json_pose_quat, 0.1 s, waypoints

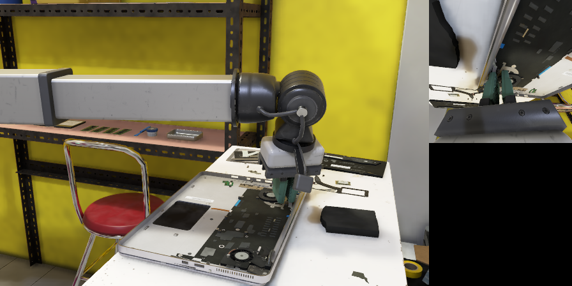R 417 950 29, -27 4 -96, -16 -99 0, 9. Camera 1028 590 324, -90 33 -28, 35 94 1
{"arm": {"position": [0.417, 0.950, 0.029], "rotation": [0.012, -0.987, 0.078, 0.137], "gripper": 0.009}}

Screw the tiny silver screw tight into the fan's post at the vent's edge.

{"arm": {"position": [0.420, 0.939, 0.029], "rotation": [-0.054, -0.909, -0.394, 0.126]}}
